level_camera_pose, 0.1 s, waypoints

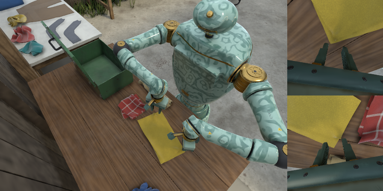R 56 792 476, 0 100 -1, -90 0 44, 35. L 188 796 274, 0 100 -1, 14 1 99, 35. Base. Camera 863, -2 81 59, 100 2 0
R514698369500600499410500544035 L547699318500600499514501599035 B500500500

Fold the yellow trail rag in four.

R512697368500600500413500549035 L547698320501600500509500600035
